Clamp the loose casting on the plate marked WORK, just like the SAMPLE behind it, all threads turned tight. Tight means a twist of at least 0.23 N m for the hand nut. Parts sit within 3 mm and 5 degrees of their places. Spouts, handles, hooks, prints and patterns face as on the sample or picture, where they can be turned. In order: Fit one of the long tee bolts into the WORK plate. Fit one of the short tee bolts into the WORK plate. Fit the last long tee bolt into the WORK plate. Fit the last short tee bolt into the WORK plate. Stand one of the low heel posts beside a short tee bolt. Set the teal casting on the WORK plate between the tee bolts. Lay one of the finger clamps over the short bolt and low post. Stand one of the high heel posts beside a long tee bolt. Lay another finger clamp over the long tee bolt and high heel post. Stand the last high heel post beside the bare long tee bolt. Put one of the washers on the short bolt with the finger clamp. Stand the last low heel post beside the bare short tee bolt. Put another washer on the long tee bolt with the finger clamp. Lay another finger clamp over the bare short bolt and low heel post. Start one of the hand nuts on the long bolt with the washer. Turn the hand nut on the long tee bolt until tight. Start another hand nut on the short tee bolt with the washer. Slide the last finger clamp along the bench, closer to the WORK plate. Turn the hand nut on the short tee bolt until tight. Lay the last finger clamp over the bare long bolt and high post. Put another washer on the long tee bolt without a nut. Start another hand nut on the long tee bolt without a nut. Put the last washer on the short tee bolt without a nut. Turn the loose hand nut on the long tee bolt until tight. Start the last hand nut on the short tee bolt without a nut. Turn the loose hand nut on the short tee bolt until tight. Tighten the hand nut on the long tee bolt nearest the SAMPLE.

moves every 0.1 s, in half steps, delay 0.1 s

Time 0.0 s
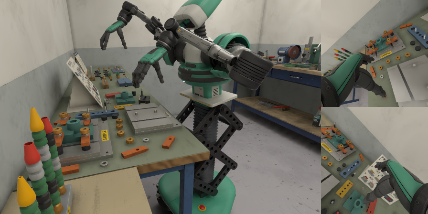C520 R443509527501600500412501452096t515488623i521606624m504606625r487607622l472604602e494477618 L491539445501600500588499548096t515512623i521394624m504394625r487393622l472396602e567520397

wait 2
R500502500e500494500 L500502500e504496500
Re501486502 Le508490502
Re500480504 Le511484502
Re500476504 Le514482503
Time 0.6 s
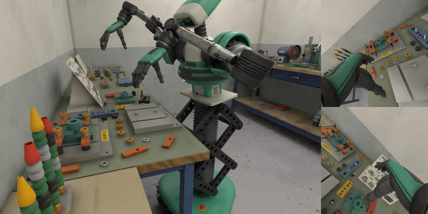C520 R443509527501600500412501452096t515488623i521606624m504606625r487607622l472604602e494476618 L491539445501600500588499548096t515512623i521394624m504394625r487393622l472396602e568519397

R500502500e500472504 Le517478504
Re500468504 Le518474505
Re500464504 L499502498e518472505
Re501462502 Le518470505
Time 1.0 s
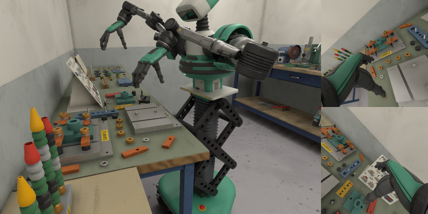C520 R443509527501600500412501452096t515488623i521606624m504606625r487607622l472604602e495468619 L491539445501600500588499548096t515512623i521394624m504394625r487393622l472396602e572512398

Re501462502 Le518470505
Re498462501 Le515472505
R500500500e498464501 L500500500e513472506
Re498468501 L500500500e510474505
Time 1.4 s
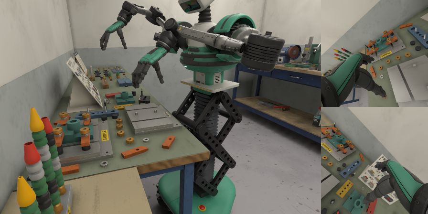C520 R443509527501600500412501452096t515488623i521606624m504606625r487607622l472604602e495460620 L491539445501600501588499548096t515512623i521394624m504394625r487393622l472396602e575506400

R500500500e497472499 Le509478503
Re499476498 L500498500e507482503
Re500482500 Le506486501
R500498500
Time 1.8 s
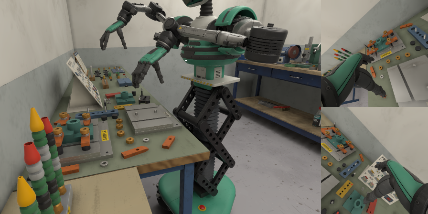C520 R443510527501600500412501452096t515488623i521606624m504606625r487607622l472604602e494454619 L491539445501600501588499548096t515512623i521394624m504394625r487393622l472396602e577502400

hold
hold
L500496500
hold
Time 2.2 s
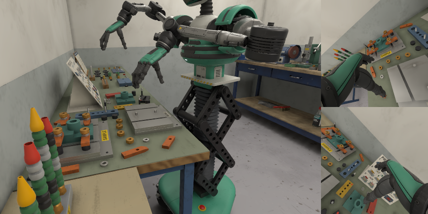C520 R443509527501600500412501452096t515488623i521606624m504606625r487607622l472604602e494454619 L491539445501600501588499548096t515512623i521394624m504394625r487393622l472396602e577502400

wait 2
Lr500501500
Li501500500m501500500r500518501l500506503
Li502500500r501548490l503533506
Li502500500m502500500r502562461l507559489
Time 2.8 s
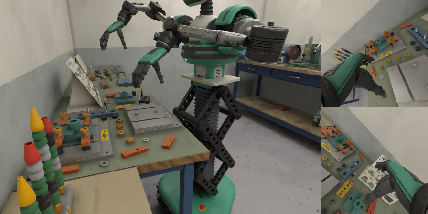C520 R443509527501600500412501452096t515488623i521606624m504606625r487607622l472604602e494454619 L491539445501600501588499548096t515512623i522395624m505394625r488416622l473407607e577502400

Lr502543450l507556460
Lr501517462l502529455
Lr501502481l501505472
hold
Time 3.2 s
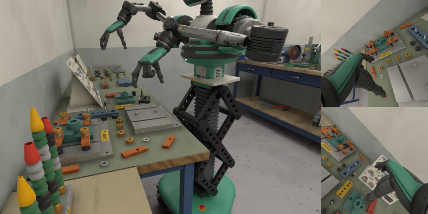C520 R443509527501600500412501452096t515488623i521606624m504606625r487607622l472604602e494454619 L491539445501600501588499548096t515512623i523394624m506394625r490460572l478462566e577502400

Lr500499496l501501497
Rr500499500 Lr500500498l501500498
Ri501500500m501500500r500482501l500495503
Ri502500500r501452490l503467506 Ll500500499
Ri502500500m502500500r502438461l507440489 Ll500500499
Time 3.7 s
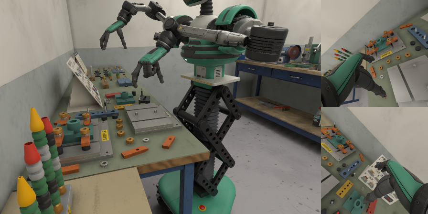C520 R443509527501600500412501452096t515488623i522605624m504606625r488594623l472601604e494454619 L491539445501600501588499548096t515512623i523394624m506394625r490460566l479461561e577502400

Rr502457450l507443460
Rl502472455
Rr501498481l501495473
Rl500502489
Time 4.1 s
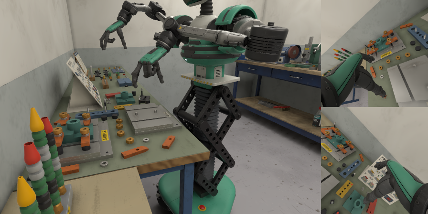C520 R443509527501600500412501452096t515488623i523606624m506606625r490540573l478538566e494454619 L491539445501600501588499548096t515512623i523394624m506394625r490460566l479461560e577502400

Rr500500495
R499500503r500500498l501500498
R495500510l501500499
R490502518500502500500e506506513
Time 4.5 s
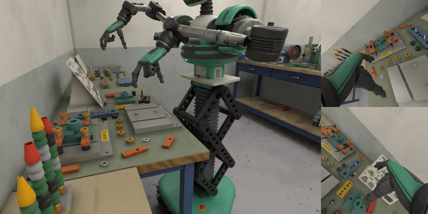C520 R443509528501600500412501452096t515488623i523606624m506606625r490540567l479539561e494455620 L491539445501600501588499548096t515512623i523394624m506394625r490460566l479461560e577502400

R487502528498504501500l500500499e513508516
R485504536498504501500e515516524
R484510541498504501500e516528528
R483514544498502501500e516534528
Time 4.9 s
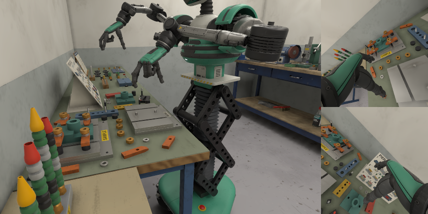C520 R440510534500600499411500454096t515488623i523606624m506606625r490540566l479539560e497459625 L491539445501600501588499548096t515512623i523394624m506394625r490460566l479461560e577501400

R486522540497500499500e514542529
R490526535497498499500e510550527
R496530527499494498500e505552523
R500536514498490497500e500556519
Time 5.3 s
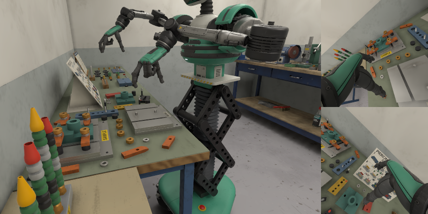C520 R437515542501600496411499454096t515488623i523606624m506606625r490540566l479539560e500470631 L491539445501600501588499548096t515512623i523394624m506394625r490460566l479461560e577501400

R501538502498486497500e494556513
R507540488499484498500e488556508
R512538478500480500500e481558500
R515536469500478500500e478550495
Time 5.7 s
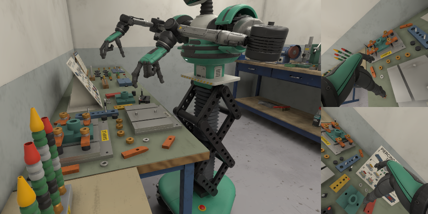C520 R438524542503600495417500444096t515488623i523606624m506606625r490540566l479539560e497482633 L491539445501600501588499548096t515512623i523394624m506394625r490460566l479461560e577501400

R517532463500476500500e472540490
R517530460501476502500
R517522460502476503500
R517520463505478504500
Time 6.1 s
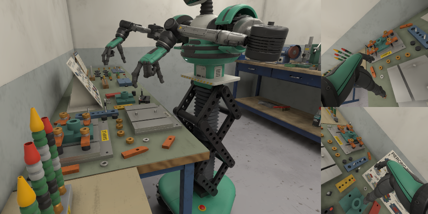C520 R441531534503600496429499430096t515488623i523606624m506606625r490540566l479539560e492490630 L491539445501600501588499548096t515512623i523394624m506394625r490460566l479461560e577501400

R515516469505482504500e475518483
R514512474504484502500e482504488 Le500496500
R510508482502488503500
R507506488501492502500
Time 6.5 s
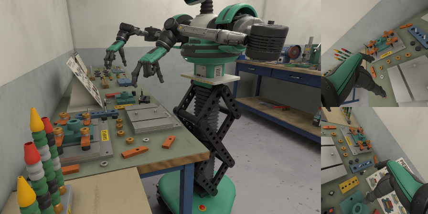C520 R444534527501600500439500421096t515488623i523606624m506606625r490540566l479539560e487492627 L491539445501600501588499548096t515512623i523394624m506394625r490460566l479461560e577501400

hold
hold
R499502503500500500500i500498501 L498500504i501502501
R490512511498494501500t500506501i500491501m500494500 L485504517500502500500t500494501i501509501m500506500
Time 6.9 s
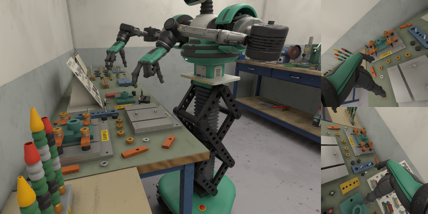C520 R445535527500600500441500419096t515488623i523606624m506606625r490540566l479539560e487492626 L491539445501600501588499548096t515512623i523394624m506394625r490460566l479461560e576501400

R479526523498486501500t500511501i500486501m500488500 L465512534498506501500t500489501i500514501m500512500
R467542538498480501500t500512501i501488500m500488500 L445518555498508501500t500488501i500512500m500512500
R458552546497474502500t500513500i501490500m500488500 L433522569499510503500t500487500i500510500m500512500
R456556550497472502500t500512500i500489500m500488500 L427524576499512503500t500488500i500511500m500512500
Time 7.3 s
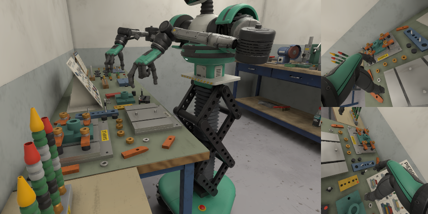C520 R441540531500600499449499414081t515498624i523592626m506596625r490540566l479539560e490491629 L484541452501600500590500544081t515502624i524408626m506404625r490460566l479461560e567504403

R457556552497472502500t500513500i500489500m500488500 L427524576499512503500t500487500i500511500m500512500
R458554549495470503500t500513500i500489500m500488500 L429524574499512503500t500487500i500511500m500512500
R459554548495472503500t500511500i500488500m500488500 L429524574500512504500t500489500i500512500m500512500e425510551
R466544539497478502500t500510500i500487500m500488500 L429524574500512504500t500490500i500513500m500512500
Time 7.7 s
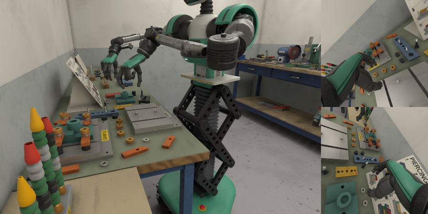C520 R430554543499600495471495405047t515515624i524577626m506579625r490540566l479539560e491492629 L466547470499600499594501535047t515485624i524423626m506421625r490460566l479461560e544509415

R475532528498482501500t500509500i500494500m500488500 L428522573498510504500t500491500i500506500m500512500
R485518517t500509500i500494500m500495500 L428522573499512503500t500491500i500506500m500505500
R492510510500496500500t500503500m500495500 L428524573500512504500t500497500m500505500
R496504505t500504500 L428524573500512504500t500496500e448502571
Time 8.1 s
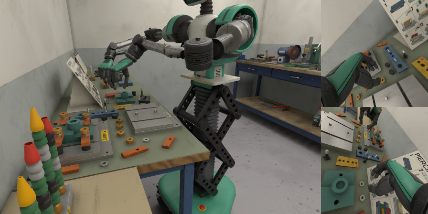C520 R425560549499600494481493402025t515526624i524566626m506567625r490540566l479539560e490494628 L450553486498600499596502527025t515474624i524434626m506433625r490460566l479461560e530511430

Rt500503499i500497499m500497499r500500499 L429524574500512504500t500497499i500503499m500503499l500499499e452498576
R500500500t501512497i499494498m500494498r500500497l500500498 L428526573500512504500t501488497i499506498m500506498r500499498l500500498
Rt500501500i500501500m501500500r500501500l501500500 L432528568500510504500t500499500i500499500m501500500r500499500l500500499
Ri500502501m500502501r500500501l500500501 L448532553500508504500i500498501m500498501
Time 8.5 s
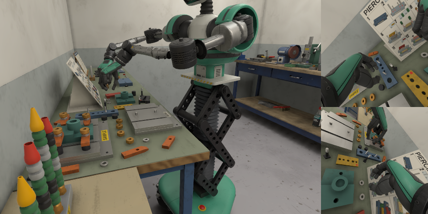C520 R425561549499600494481494402016t515531623i524562625m506563625r490540565l479539559e489494628 L437558500496600499598504519016t515469623i524438625m506437625r490460566l479461559e522511443

Rm500503501l500500501 L467532533500506504500m500497501r500500501l500500501
L484526513499504503500
L496518500
L500510500
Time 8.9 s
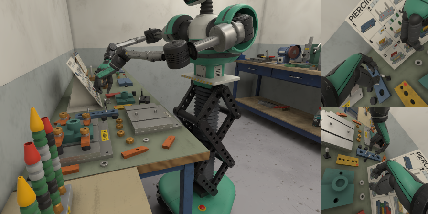C520 R425561549499600494481494402020t515530624i524564626m506564625r490540566l479539560e489494628 L428565508494600499599506514020t515470624i524436626m506436625r490459566l478461560e519513454

L500504500501500502500
hold
hold
hold
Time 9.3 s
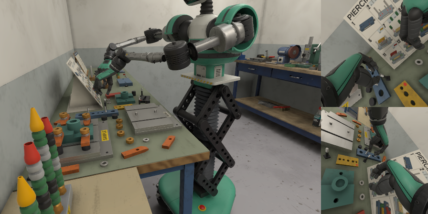C520 R425561549499600494481494402020t515530624i524564626m506564625r490540566l479539560e489494628 L428566508494600499599506514020t515470624i524436626m506436625r490459566l478461560e519514454

L502518499
L502538499
L500546500
L500544500e502512506
